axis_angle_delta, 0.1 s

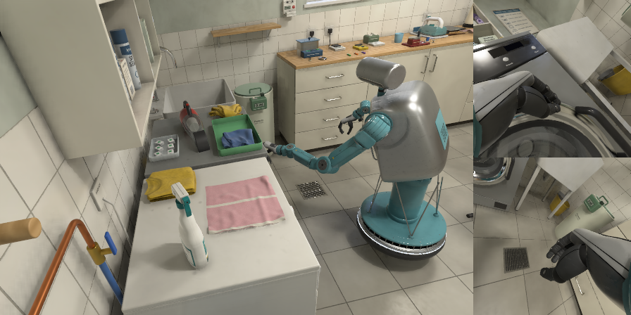R 457 -302 570, -2 0 -100, 100 0 -2, 24, tips 15 27 125, 21 66 125, 4 66 125. L 843 178 573, 70 6 -71, -71 -6 -71, 0, tips 15 -42 124, 22 -52 125, 4 -48 125. Base. Camera -31 1510 1555, 53 -66 -53, -81 -58 -10

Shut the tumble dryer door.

right position: 0.0 0.0 0.0; gripper: 2.4; thumb: 0.0 0.0 0.0; index: 0.0 0.0 0.0; middle: 0.0 0.0 0.0
left position: 0.4 0.4 -0.1; rotation: 0.18 0.28 0.94 0.1; thumb: 0.0 -0.3 -0.1; index: -0.1 0.2 -0.1; middle: 0.0 -0.1 0.0
base: 0.0 0.0 0.0
